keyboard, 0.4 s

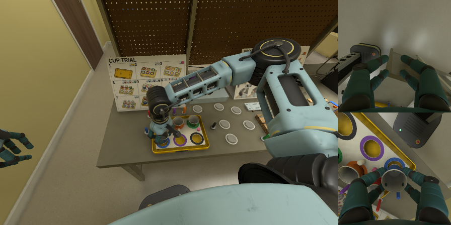R -29 471 237, 0 100 0, -67 0 -74, 32, tips 19 -25 130, 19 23 131, -19 24 131, -19 -25 130. L -508 405 133, 0 100 0, -47 0 88, 24, tips 19 20 131, 19 -20 131, -19 -20 131, -19 20 131. Base. Head -18 52. Camera 566, 0 79 61, 100 0 0

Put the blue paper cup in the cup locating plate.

R> f1 x15
